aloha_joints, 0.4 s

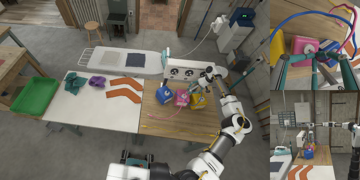R joints 87 47 -86 61 111 -87 -58, 665 -351 214, -5 41 -91, 32 87 38, 4, tips 0 -7 198, 10 3 200, -8 3 199. Torso joints 452. Base. Camera 49 0 1143, 52 8 -85, 15 -99 -1
[1.518, 0.821, -1.493, 1.070, 1.937, -1.525, -1.010, 0.02, 0.000, -0.007, 0.198, 0.010, 0.003, 0.200, -0.008, 0.003, 0.199, 0.452, 0.000, 0.000, 0.000]

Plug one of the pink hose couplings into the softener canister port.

[1.517, 0.820, -1.493, 1.071, 1.936, -1.525, -1.009, 0.00, 0.000, -0.006, 0.197, 0.001, 0.000, 0.197, -0.001, 0.001, 0.197, 0.452, 0.000, 0.000, 0.000]
